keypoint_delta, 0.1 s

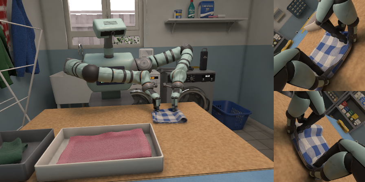R 98 326 836, 8 98 -16, 42 -17 -89, 0, tips 13 31 105, 15 43 106, 5 37 60. L 189 326 839, -4 98 -17, 25 18 95, 0, tips 14 -31 105, 15 -44 106, 6 -37 59. Base. Camera 1161, -1 25 97, 100 2 0

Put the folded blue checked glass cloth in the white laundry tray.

R501497498499500499499500500t502520492i502483492m500500498 L500497498501499500501499500t501481492i502518492m500500498 B500500500
